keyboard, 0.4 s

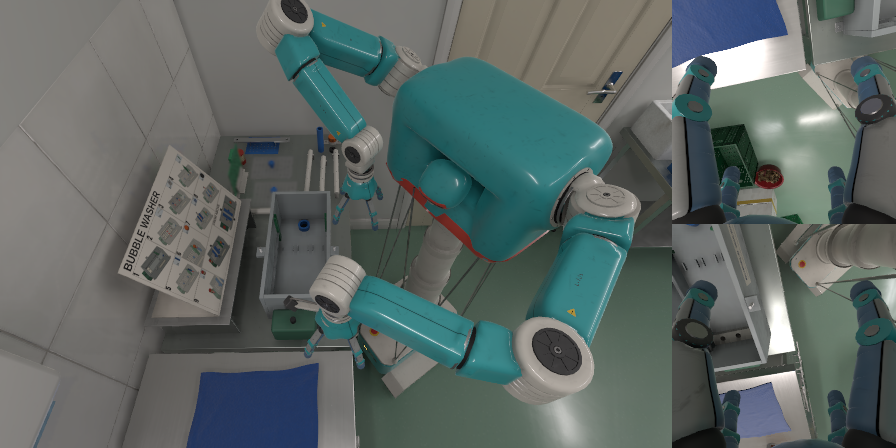R 51 721 578, 0 100 0, 55 0 -83, 126, tips 0 -73 123, 72 0 123, 0 72 123, -72 0 123. L -2 694 237, 0 100 0, -56 0 83, 126, tips 0 73 123, 73 0 123, 0 -73 123, -73 0 123. Base. Camera 1883, -1 81 59, 100 1 0

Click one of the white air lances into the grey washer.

B -11 9 -10.7
